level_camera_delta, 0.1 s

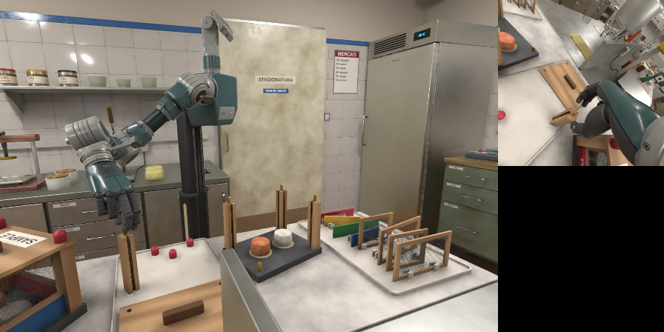R -287 231 550, 0 100 0, 75 0 -66, 39, tips 15 20 124, 24 74 126, 6 74 125, -10 40 66, -21 39 60. Base. Camera 406, 0 19 98, 100 2 0

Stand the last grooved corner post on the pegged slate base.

R500525500500500500499t500500500i500500500m500500500r500500500l501500499 B500500500
